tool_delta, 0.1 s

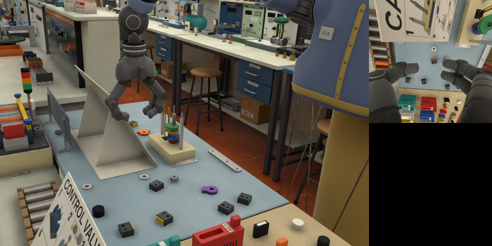R -122 359 943, 2 100 1, 85 -2 53, 48, tips 0 -36 159, 15 35 160, -15 34 160. Base. Camera 567, 1 37 93, 100 -3 0

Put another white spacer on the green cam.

R495439508502500514501t500500500i500499500m500500500 B500500500
